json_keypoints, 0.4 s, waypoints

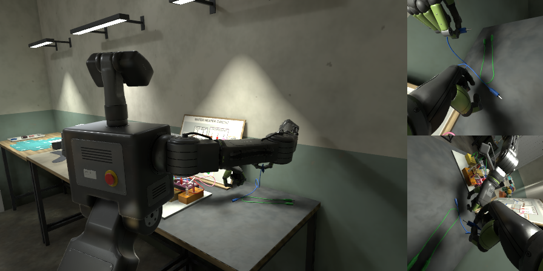R 588 -288 149, 24 7 -97, -26 97 0, 1, tips 18 34 107, 19 56 108, 6 45 62, -10 43 56, -22 42 51. L 549 -166 56, 0 0 -100, -67 75 0, 12, tips 17 -28 106, 17 -66 108, 7 -43 74, -10 -40 66, -21 -39 60. Base. Camera -568 -606 564, 86 46 -21, 46 -89 -4
{"right": {"points": [559.1, -296.3, 265.3, 590.3, -298.3, 149.0, 584.9, -278.0, 149.1], "thumb": [17.6, 34.3, 107.0], "index": [19.2, 55.9, 108.0], "middle": [6.3, 44.7, 62.3], "ring": [-10.0, 43.4, 55.8], "little": [-21.9, 41.8, 51.0]}, "left": {"points": [548.6, -166.2, 176.3, 538.2, -153.9, 56.3, 559.5, -177.8, 56.3], "thumb": [17.0, -27.7, 106.4], "index": [17.3, -66.3, 108.0], "middle": [6.6, -43.2, 73.6], "ring": [-10.0, -40.3, 65.9], "little": [-21.1, -38.8, 59.8]}, "base": [0.0, 0.0, 0.000]}

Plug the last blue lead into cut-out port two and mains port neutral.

{"right": {"points": [563.4, -301.0, 270.4, 596.1, -302.7, 154.5, 590.9, -283.3, 154.5], "thumb": [18.6, 44.4, 102.1], "index": [20.9, 47.2, 101.9], "ring": [-10.1, 43.6, 55.5], "little": [-21.5, 41.9, 51.1]}, "left": {"points": [533.9, -194.2, 166.1, 523.7, -182.1, 46.0, 545.0, -206.0, 46.1], "thumb": [17.0, -27.3, 106.7], "index": [16.9, -66.3, 108.0], "middle": [6.6, -43.6, 73.4], "ring": [-10.0, -40.4, 65.4], "little": [-20.9, -38.8, 59.8]}, "base": [-0.1, 0.0, 0.000]}
